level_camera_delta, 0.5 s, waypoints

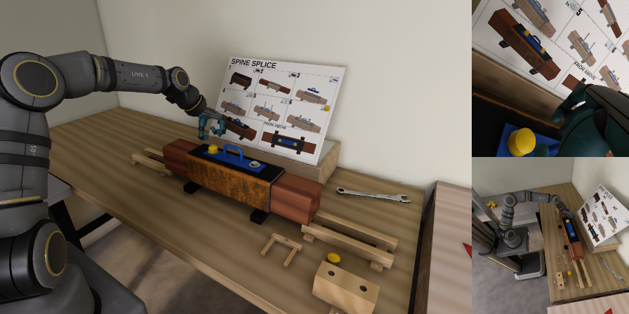R -73 349 750, 0 100 0, 86 0 51, 19, tips 14 18 90, 14 62 92, 6 36 62. Base. Camera 1348, -1 48 88, 100 2 0

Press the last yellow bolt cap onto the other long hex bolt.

R635476356500524500503t500498500i500501500m500500500 B500500500
